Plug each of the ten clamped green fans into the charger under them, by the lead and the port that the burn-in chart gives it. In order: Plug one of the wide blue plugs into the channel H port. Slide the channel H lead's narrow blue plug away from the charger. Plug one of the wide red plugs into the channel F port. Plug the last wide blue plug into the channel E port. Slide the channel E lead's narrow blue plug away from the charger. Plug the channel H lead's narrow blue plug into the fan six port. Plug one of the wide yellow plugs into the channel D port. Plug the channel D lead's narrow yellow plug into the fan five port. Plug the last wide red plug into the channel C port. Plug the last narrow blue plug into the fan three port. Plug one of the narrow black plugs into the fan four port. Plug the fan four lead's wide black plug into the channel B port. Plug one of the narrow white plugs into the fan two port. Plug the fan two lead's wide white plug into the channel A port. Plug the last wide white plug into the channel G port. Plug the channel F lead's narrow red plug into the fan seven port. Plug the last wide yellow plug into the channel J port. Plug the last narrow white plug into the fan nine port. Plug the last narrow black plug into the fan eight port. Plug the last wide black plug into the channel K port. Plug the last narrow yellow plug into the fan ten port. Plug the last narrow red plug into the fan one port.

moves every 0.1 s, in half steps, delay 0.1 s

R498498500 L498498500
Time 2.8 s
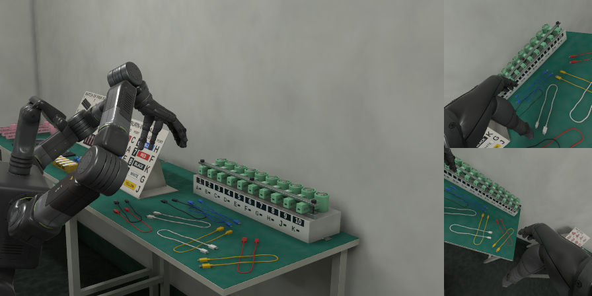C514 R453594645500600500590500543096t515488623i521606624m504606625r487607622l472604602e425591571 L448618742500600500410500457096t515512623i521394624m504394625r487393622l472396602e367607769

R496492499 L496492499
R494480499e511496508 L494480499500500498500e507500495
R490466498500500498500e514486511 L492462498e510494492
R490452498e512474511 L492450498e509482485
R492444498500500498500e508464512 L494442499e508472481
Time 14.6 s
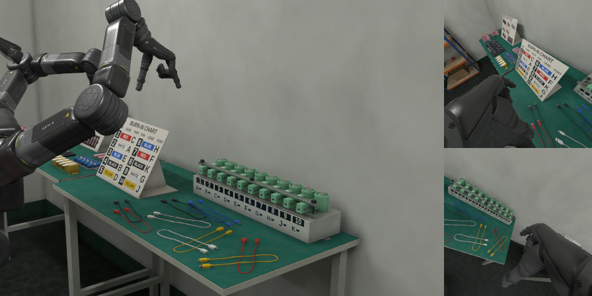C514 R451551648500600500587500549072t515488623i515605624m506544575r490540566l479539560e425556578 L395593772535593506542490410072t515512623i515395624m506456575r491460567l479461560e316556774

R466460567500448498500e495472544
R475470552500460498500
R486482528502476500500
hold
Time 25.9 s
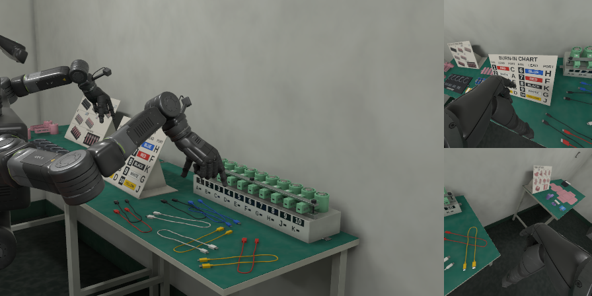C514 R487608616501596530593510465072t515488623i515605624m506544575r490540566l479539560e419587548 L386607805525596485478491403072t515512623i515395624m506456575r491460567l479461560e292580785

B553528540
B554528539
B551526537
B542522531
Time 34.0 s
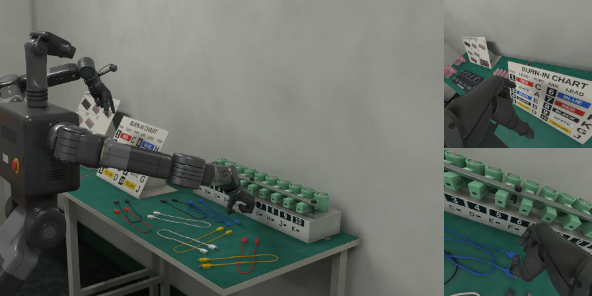C514 R512680738482594529585500553013t518527606i517567607m506543575r490540566l478539560e471612641 L380609845527596489494490401072t515512623i515395624m506456575r491460567l479461560e290580809

R495536507500502500500
R495540507
R495536505
R498528502
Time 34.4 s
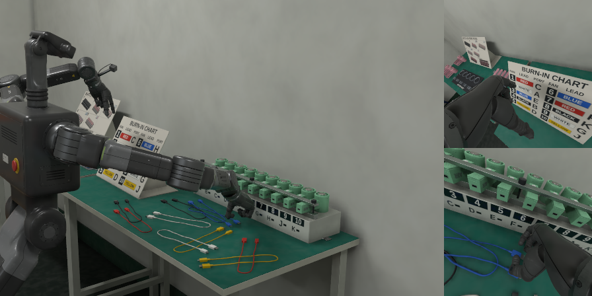C514 R511686740482594529585500552013t518527606i517567607m506543575r490540566l478539560e470615644 L380609845527596489494490401072t515512623i515395624m506456575r491460567l479461560e290580809

R498518500
R498512500
R498508498498500500500
Rt499499501
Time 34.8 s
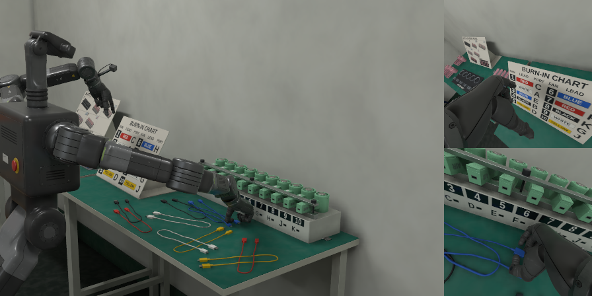C514 R511690740482594530585500552013t518527606i517567607m506543575r490540566l478539560e470617645 L380609845527596489494490401072t515512623i515395624m506456575r491460567l479461560e290580809

hold
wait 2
Rt499499502
hold
Rt499504501i500496500
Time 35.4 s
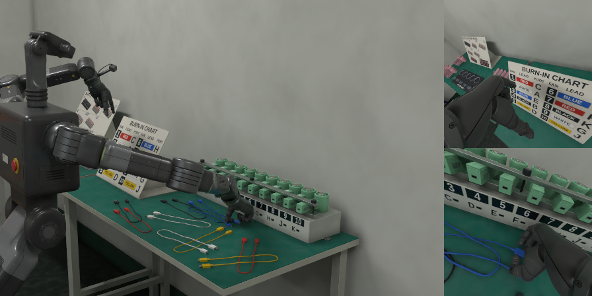C514 R511690740482594529585500552013t518527606i517567607m506543575r490540566l478539560e470617646 L380609845527596489494490401072t515512623i515395624m506456575r491460567l479461560e290580809

Rt500505500
Ri501495500
Ri501495500
hold
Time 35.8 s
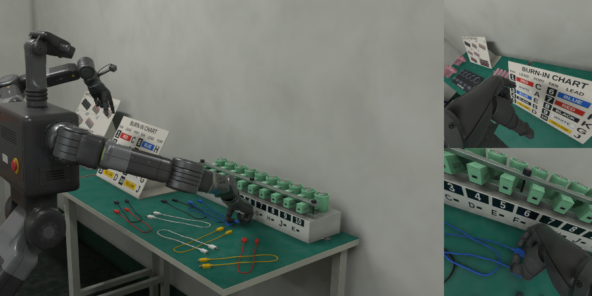C514 R511690740482594529585500552007t518531606i518563608m506543575r490540566l478539560e470617646 L380609845527596489494490401072t515512623i515395624m506456575r491460567l479461560e290580809

Rt499502500i500495500
Rt499503500i500495500
Rt499504500i500495500
Rt499501499i500499499m500500499l501500499
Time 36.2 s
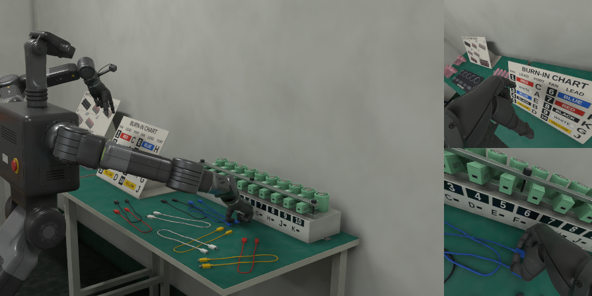C514 R511690740482594529585500552004t518531607i518558608m506543575r490540566l478539560e470617646 L380609845527596489494490401072t515512623i515395624m506456575r491460567l479461560e290580809

Rt500504498i501496498m500500497r500500498l501500498
Ri501495497r500500497l501500497
Rt500506498i501493497m500500497
Rt500506497m500500497r500500497l500500497
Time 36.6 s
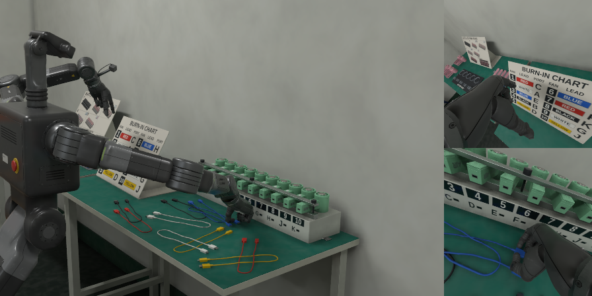C514 R511690740482594529585500552004t518532606i518559608m506543572r490540564l479539558e470617646 L380609845527596489494490401072t515512623i515395624m506456575r491460567l479461560e290580809

Rt500507497i501492496m500500497r500500497
hold
Rm500500497r500500497l501501498
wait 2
R498502498m500500497r499501497l500500498
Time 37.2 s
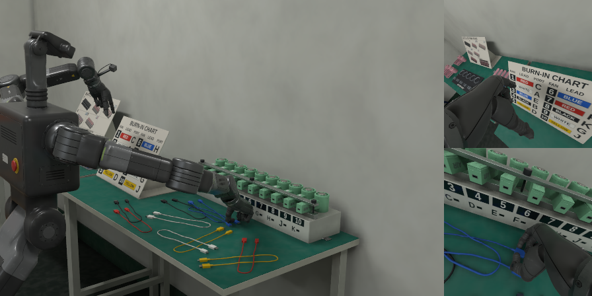C514 R511690740482594529585500552004t518532607i518559608m506544567r491540560l479540554e470617646 L380609845527596489494490401072t515512623i515395624m506456575r491460567l479461560e290580809

R494496499
R480488506
R463480513m500501498r500501499l500501499
R445482522t500505498i501494497
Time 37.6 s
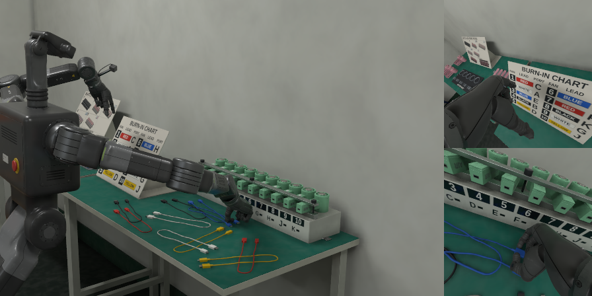C514 R510690741482594529585500552004t518532607i518559608m506544564r490541557l479540552e470617645 L380609845527596489494490401072t515512623i515395624m506456575r491460567l479461560e290580809

R432492525t500503498i501496498r500502499e500502502
R438506523m500500501r500501500l500500501e498508508
R456512516m500500502r500500501
R476514508
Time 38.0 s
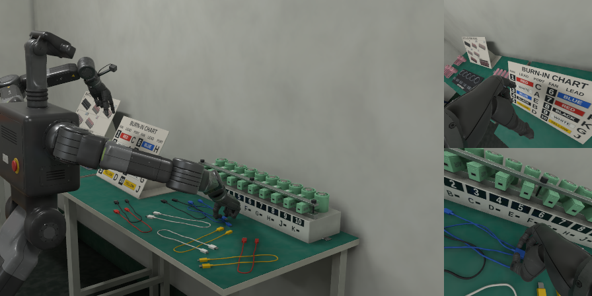C514 R498688745482594529585500552004t518532607i518559608m506544563r490542556l478541552e470617645 L380609845527596489494490401072t515512623i515395624m506456575r491460567l479461560e290580809

R487512504
Ri501495497m500500501r500500501
Rt499503498i501494497
Rt499504498i501493497m500500499r500501499l500500499
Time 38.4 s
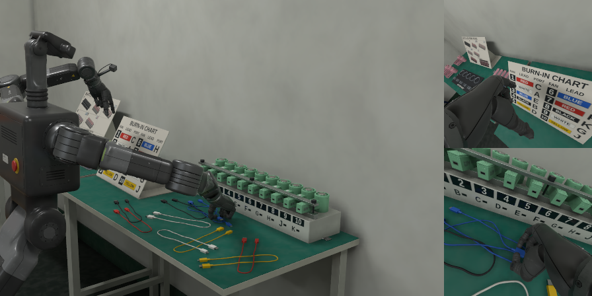C514 R495690747483594529585500552004t519533606i519559608m506544565r490542558l478541553e469619646 L380609845527596489494490401072t515512623i515395624m506456575r491460567l479461560e290580809

Rt499505498l500501499
Ri501492497m500500498
Rt499506497i501491496r499501499
Rt500506497l500500499
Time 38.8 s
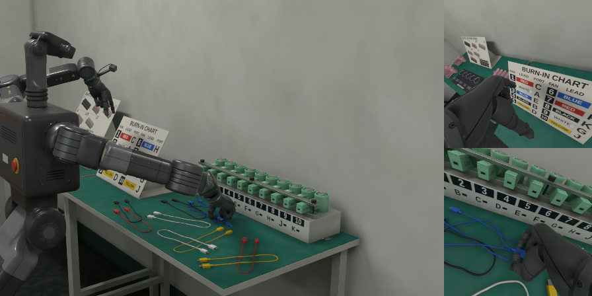C514 R495690747483594529585500552004t518533607i518559608m506544564r490543557l478542552e469619646 L380609845527596489494490401072t515512623i515395624m506456575r491460567l479461560e290580809

Ri502492496
Rt500503499i501496499
Rt499500500i500500501r501500500l500500501
Rt500499500i499501500
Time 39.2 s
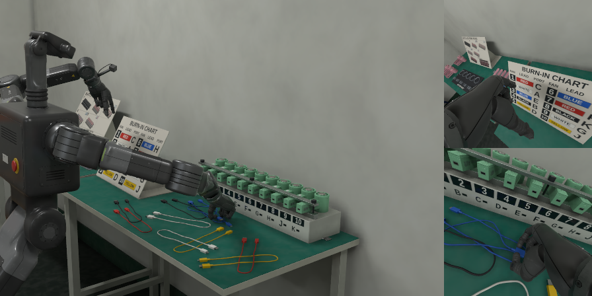C514 R495690747483594529585500552004t519533606i519559608m506544563r490543556l478542551e469619646 L380609845527596489494490401072t515512623i515395624m506456575r491460567l479461560e290580809

Rt500498500i499502499
R500504498t500497500i500503499
Rt500496501i500504500
Rt499494500i499506500m500499505r500498504l500500501
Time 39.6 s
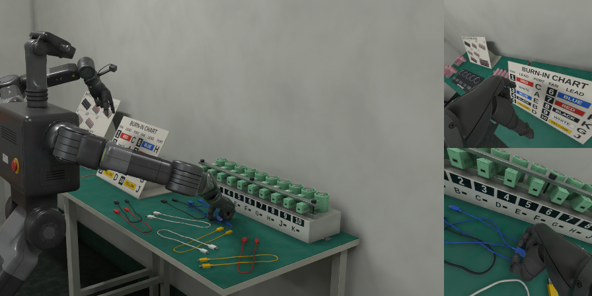C514 R495691747482594529585500552008t519530606i518562608m506544563r491543557l478542552e469619646 L380609845527596489494490401072t515512623i515395624m506456575r491460567l479461560e290580809

Rt499496500i499505500m500499507r499499504l501498503
Ri499505500m500499507r499498506l501499503
Rt499500500m500500506r499500504l501498505
Ri500501500
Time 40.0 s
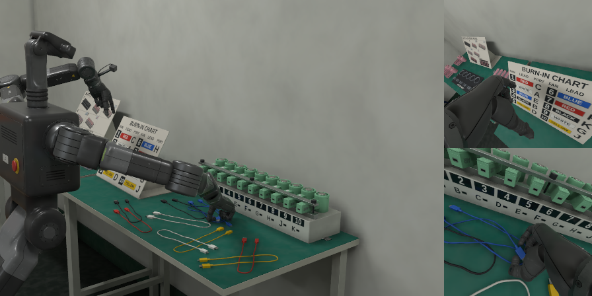C514 R495691747482594529585500552014t518526606i517568608m506543570r490541562l478540555e469619646 L380609845527596489494490401072t515512623i515395624m506456575r491460567l479461560e290580809

Ri500499500m500500503r500500502l501499504
Rt500502499i501498499r500499502
Rt500505498i501495498m500500498r500499500l500500499
Rt500507498i501493498m500500497r500500497l501500497
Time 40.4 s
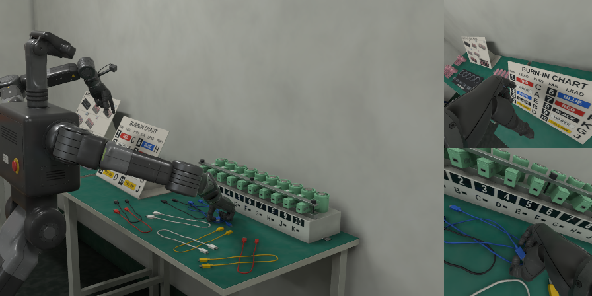C514 R495691747482594529585500552013t517527606i518567607m506543574r490541565l479539559e469619646 L380609845527596489494490401072t515512623i515395624m506456575r491460567l479461560e290580809

Rt500499501i500501501m500500501r500499501l500500501
Ri499503502r500500502l500500502
Rt500495502i499505502m500500502r500500502l500500502
R500496498t500498501m500501501r500500501l500500501
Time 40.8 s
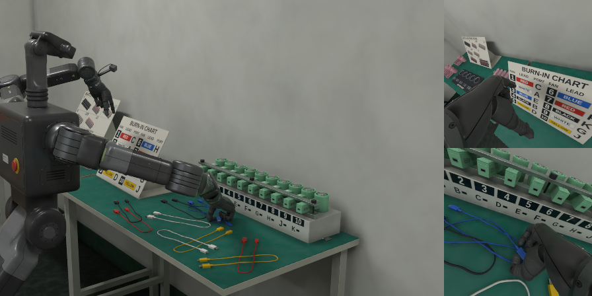C514 R495691747482594529585500552011t517528606i518566608m506543574r490540565l478539559e469619646 L380609845527596489494490401072t515512623i515395624m506456575r491460567l479461560e290580809

R501492496t500499500i500501500
R501488496
R501480494
R504472493
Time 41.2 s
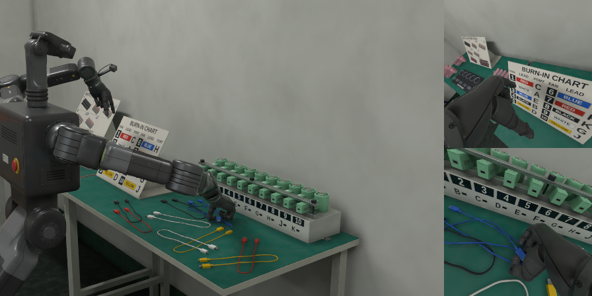C514 R495690747482594529585500552014t517527606i517567608m506544574r490540566l478539560e469619646 L380609845527596489494490401072t515512623i515395624m506456575r491460567l479461560e290580809

R509464487502500500500
R509460483
R510464482
R507470483
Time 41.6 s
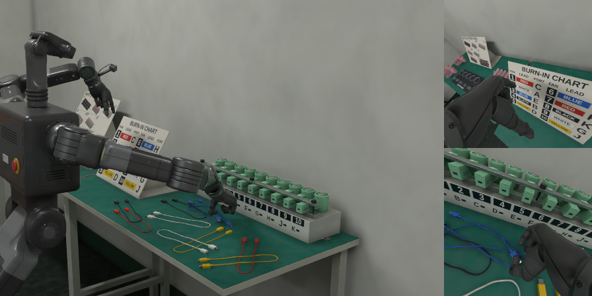C514 R497683745482594529585500552014t517527606i517567608m506544575r490540566l478539560e470616643 L380609845527596489494490401072t515512623i515395624m506456575r491460567l479461560e290580809

R506482489
hold
hold
R498498498
hold
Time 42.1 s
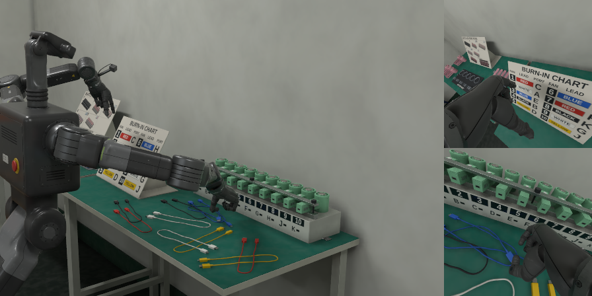C514 R497680743482594529585500552014t517527606i517567608m506544575r490540566l478539560e470613641 L380609845527596489494490401072t515512623i515395624m506456575r491460567l479461560e290580809

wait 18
R500494498 L497498495i500502501
R500476498 L490498490t500494502i500512502
R501450494500502500500 L481498482t500489501i500517499
R501418484500504500500 L474496479t500489501i500514497
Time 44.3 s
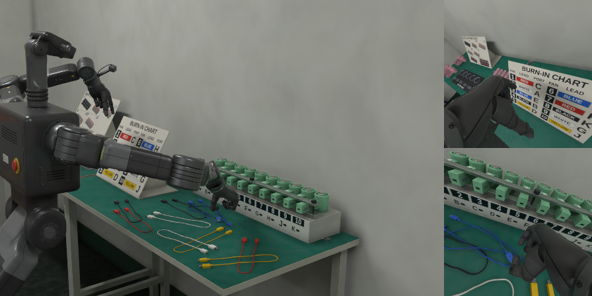C514 R498678743482594529585500552014t517527606i517567608m506544575r490540566l478539560e471613641 L379609844527596489494490401065t515510624i515402626m506456575r491460567l479461560e290581809

R503396472500508500500 L472496476t500489500i500510490
R507390454498514502500 L481496484t500491496i501510484
R512396439498518502500 Lt500489489i501511486
R515408423495522503500 Lt500488483i501510492
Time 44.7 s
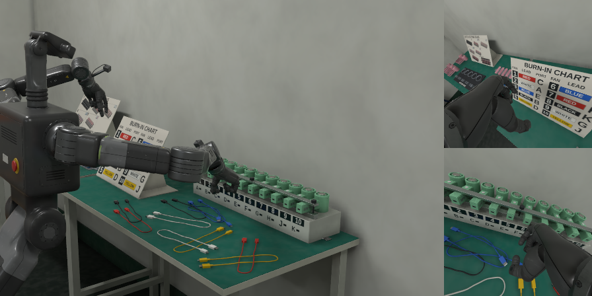C514 R499659737484594530589500546014t517527606i517567608m506544575r490540566l478539560e471605634 L375609841527596489494490401041t515495623i516420612m506456575r491460567l479461560e286584807

R515418415495526503500e486456434 Lt500491485i501510498
R516422407495528503500 Lt501489492i501505500
R517428403495530503500 Lt501490497i500505500
R517430401495530505500 Lt501494500
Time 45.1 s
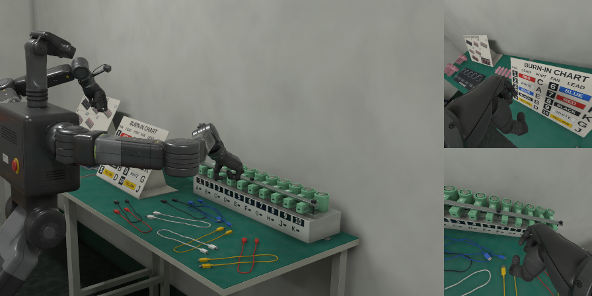C514 R502643721488595530595502530014t517527606i517567608m506544575r490540566l478539560e469597622 L375609841527596489494490401023t516481607i517430608m506456575r491460567l479461560e286584807

R517430401497530506500 Lt500494498i501510496m500500498r499500498l500499498
R519428402497530506500 L500498498t500501500i500502500m501500500r500500499l500499500
R519430404495530503500 Lt501498500m500500501
R517430403495530505500 Lt501500500i500499501m500500501l500500501
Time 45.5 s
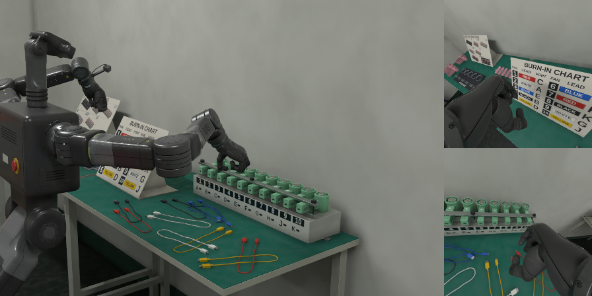C514 R506630702491595530599506510014t517527606i517567608m506544575r490540566l478539560e464593610 L375609841527596489494490401015t517476606i518436606m506457574r490460565l479461559e286584807

R517430405497530506500 Lt501491497i502508497m500500498r500500498l500500498
R519428404497530506500 Lt500498500i500499500m500500499r500500501l500501500
R519430406497528504500
R515444422497524504500 Lm500500501l500500501
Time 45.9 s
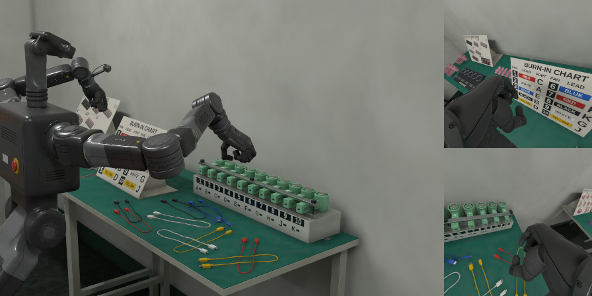C514 R509616683495595530599509489014t517527606i517567608m506544575r490540566l478539560e459590601 L375609841527596489494490401009t518471605i518437606m506457573r491460565l479461559e286584807

R511458443497518504500
R506476469 Lt500501500
hold
hold
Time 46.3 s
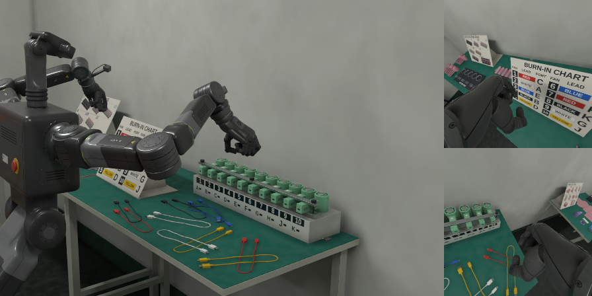C514 R511609673496596529597510479014t517527606i517567608m506544575r490540566l478539560e456589598 L375608841527596489494490401013t517473606i517433607m506457574r491460566l478461560e286584807

hold
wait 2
R502500502
R504500503 L500500502
hold
